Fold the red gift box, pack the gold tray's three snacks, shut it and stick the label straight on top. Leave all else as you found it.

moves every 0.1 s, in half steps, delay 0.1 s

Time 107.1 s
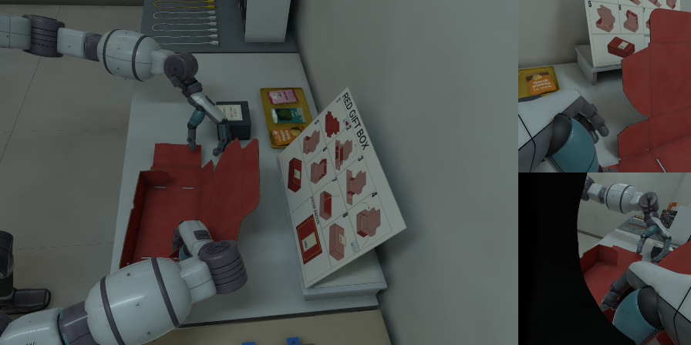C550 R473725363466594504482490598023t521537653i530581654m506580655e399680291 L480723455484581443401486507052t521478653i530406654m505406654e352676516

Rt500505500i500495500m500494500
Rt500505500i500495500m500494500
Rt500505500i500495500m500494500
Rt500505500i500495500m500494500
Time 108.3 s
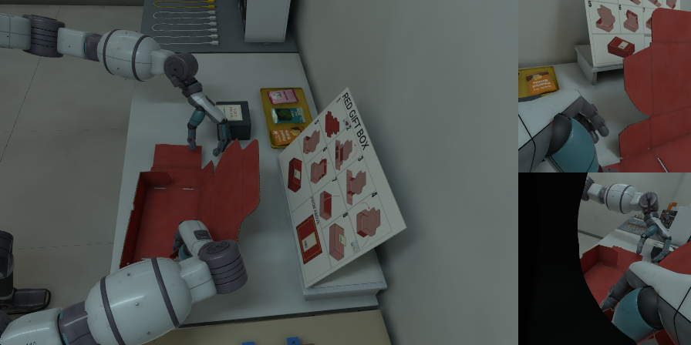C550 R473725363466594504481490598000t521548653i530568654m505567655e399680291 L480723455484581443401486507052t521478653i530406654m505406654e352676516

hold
R500500500500500497500
R493504502498504487500
R486508503498506476500
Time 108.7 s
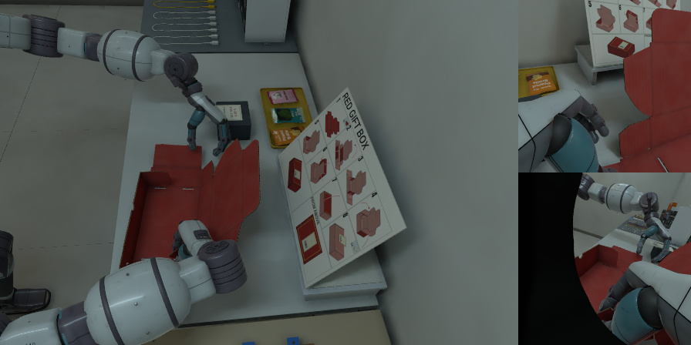C550 R473725364470595503482491598000t522548653i530568654m506566655e397681289 L480723455484581443401486507052t521478653i530406654m505406654e352676516

R482512502498508470500
R484512502499508469500
R484512502499508469500
R483514503499508469500
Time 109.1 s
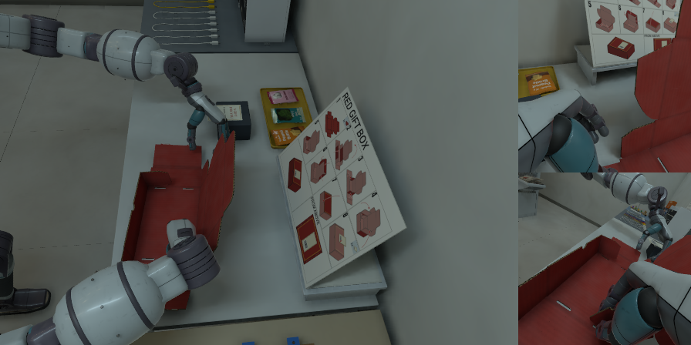C550 R470727364493600503486496599000t522548653i530568654m506567655e388686279 L480723455484581443401486507052t521478653i530406654m505406654e352676516

R483514503500508472500
R483514503500508472500
R483514503499506469500
R484514502500506472500
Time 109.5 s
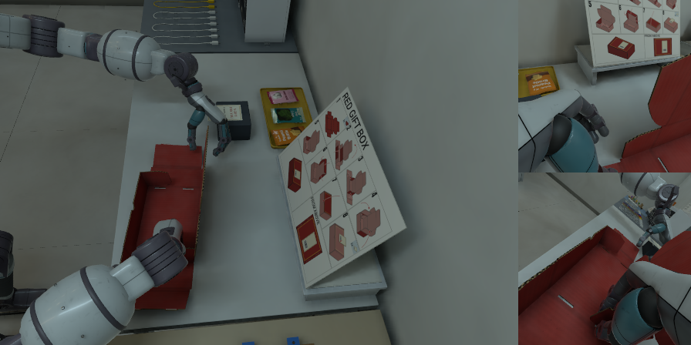C550 R468730365516599502492499600000t522548653i530568654m506566655e377690270 L480723455484581443401486507052t521478653i530406654m505406654e352676516

R490514502500504483500
R497518500
R500522500
R500528500500500500500
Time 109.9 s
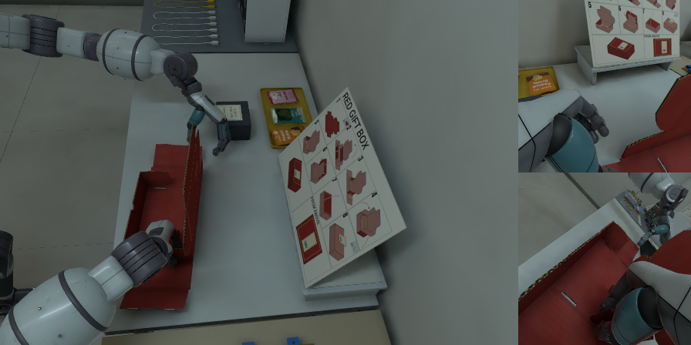C550 R467731365524597502494500600000t521548654i530566654m506566655e373691268 L480723455485581443401486507052t521478653i530406654m505406654e352676516

R500530500
hold
hold
L504510479t500498500i500501500m500502500
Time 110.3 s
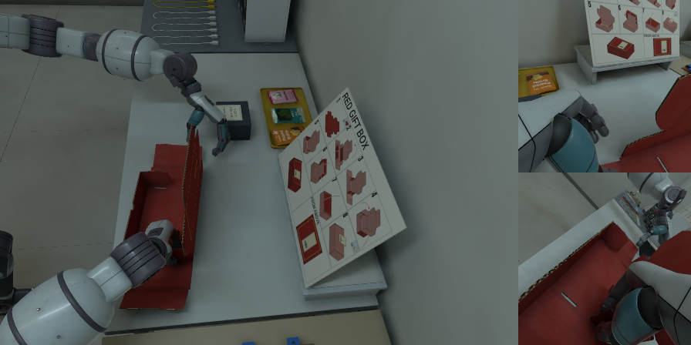C550 R466731365525597503494499600000t521547654i530565653m506565655e373692268 L479723455484581443401486507052t521478653i530406654m505406654e352676516

L503518456t500495500i500504500m500505500
L503522445t500492500i500508500m500508500e510510484
L501520450t500490500i500510500m500510500e508508489
L485516469t500491500i500510500m500505500
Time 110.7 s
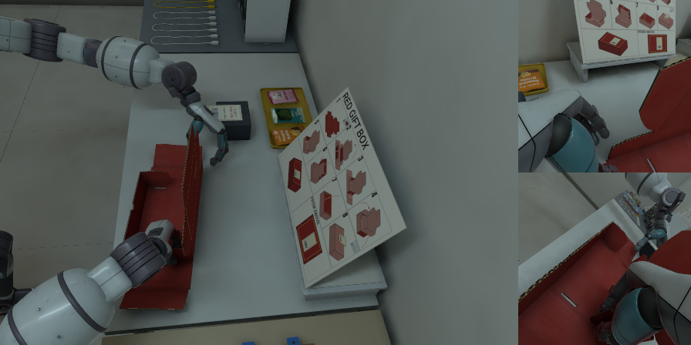C550 R466731365525597503494499600000t521547654i530565653m506565655e373692268 L479727444484581443401486507036t521470653i530413654m505414654e354678513

L469510489499502499500t500498500i500504500m500505500
L472502500501514490500t500498500i500503500
L482502502502526480500i500501500m500501500
L487502502504532476500t501496499i500503499m500501499
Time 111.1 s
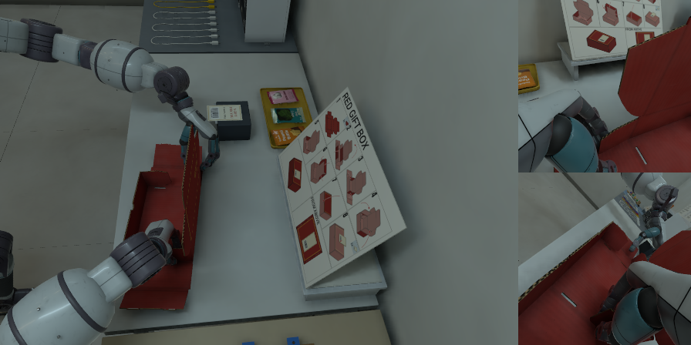C550 R466731365525597503494499600000t521547654i530565653m506565655e373692268 L474728443485582445401491514028t521466653i530418655m505419654e349680515

L486504500505532474500t501493498i500506498m500502499
L486502497505536472500t501493498
L486500497507540467500t500494499i500505499m500502500
L486500495507540467500
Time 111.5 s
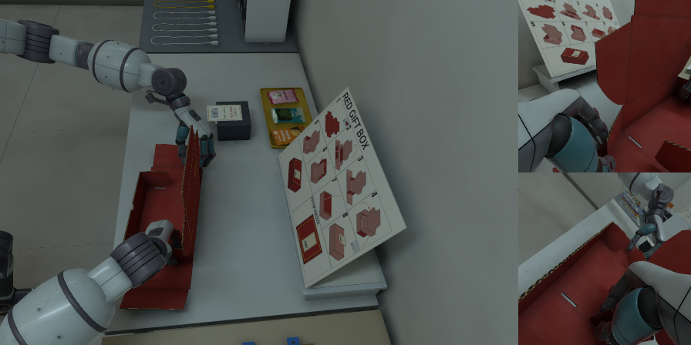C550 R466731365525597503494499600000t521547654i530565653m506565655e373692268 L470728443491588454411514543017t522459651i530422653m505420653e345682516

L486502495507540467500t500498500i500503500m500502500
L491502494505542466500t499507502i500497502m500498501
L494504494504544467500i500496502m500498501
L499504496505544469500i500495502
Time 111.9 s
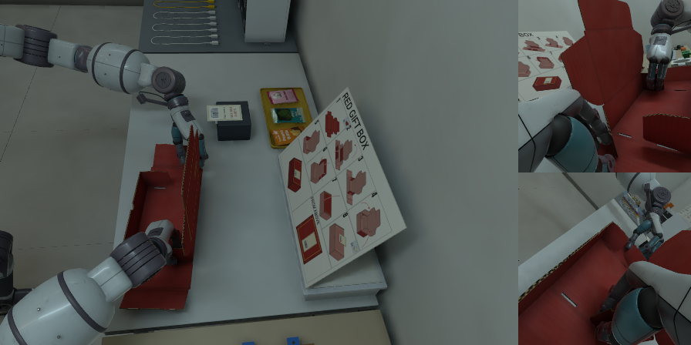C550 R466731365525597503494499600000t521547654i530565653m506565655e373692268 L467728442500591459431530566019t521460652i530421654m505420654e344685514

L500504494505542469500e517506483
L498504493505542469500i500498500
L498506493507542470500i501500499
L500506483511538480500
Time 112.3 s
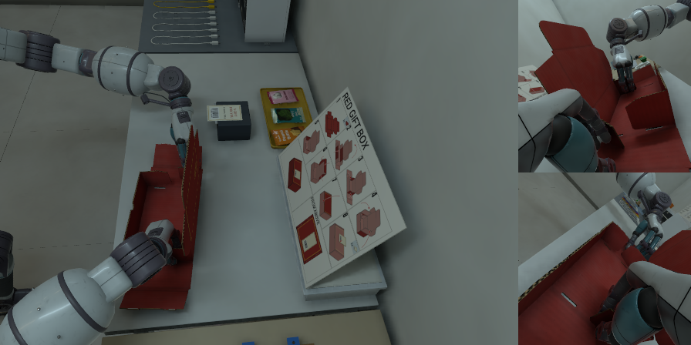C550 R466731365525597503494499600000t521547654i530565653m506565655e373692268 L467729441512592462469540586025t521464653i530418655m505419655e348687509

L498502470520530491500
L498502465525526494500
L498502462528526494500
L499504446534522494500i500501500
